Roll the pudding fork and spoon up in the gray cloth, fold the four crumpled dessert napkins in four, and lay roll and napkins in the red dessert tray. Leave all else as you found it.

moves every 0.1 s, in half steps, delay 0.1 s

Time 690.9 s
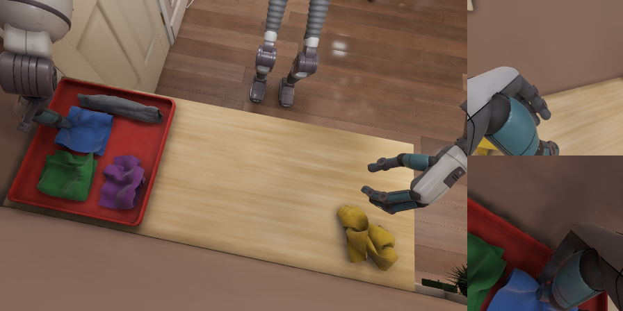C574 R378678325517598496404517522000t521548653i530564655m506560653e409587431 L586648279445582518532500595038t522471654i530413655m505412655e707588370

R498504501499500503500
R494508502
R492512503501500504500
R491514503501500504500
R488516502502500506500
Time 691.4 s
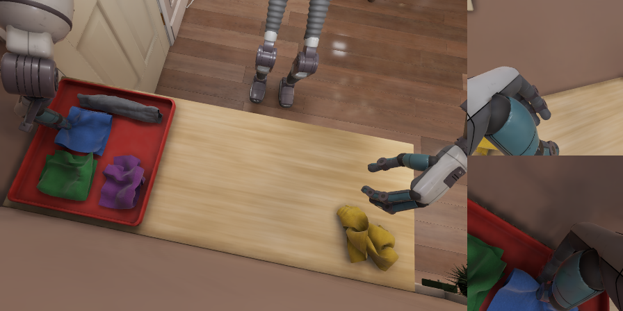C574 R377679325516599496404516522000t521548653i530564655m506560653e409588431 L586648279445582518532500595038t522471654i530413655m505412655e707588370

R486516503502500506500
R488516502500500506500
R491516503
R491514503501500504500
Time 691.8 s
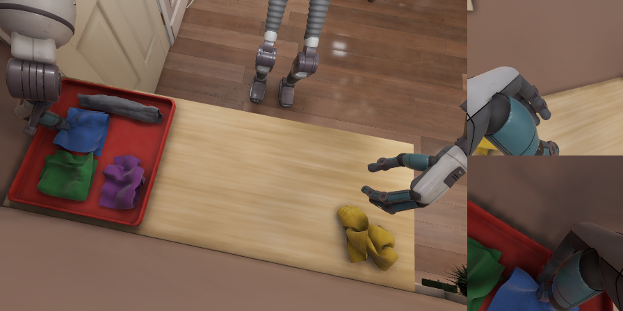C574 R375683325511599497403512522000t521548653i530564655m506560653e409589430 L586648279445582518532500595038t522471654i530413655m505412655e707588370

R492510503501500504500
hold
hold
hold
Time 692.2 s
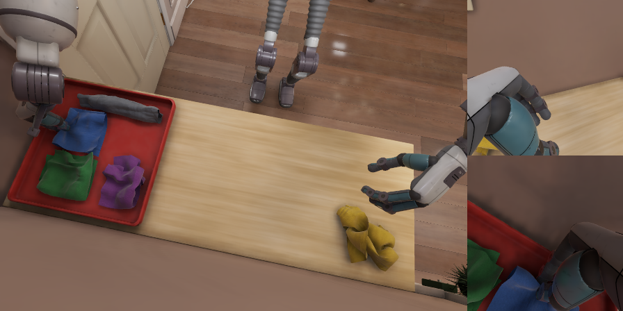C574 R373685326510600498403510522000t521548653i530564655m506560653e409589430 L586648279445582518532500595038t522471654i530413655m505412655e707588370

Rt505535484i498476489
Rt503523490i499486493m501500498
Rt501499498i500508500m500515501
Rt500481500i499520501m500526502
Rt501477501i500524500m500522502
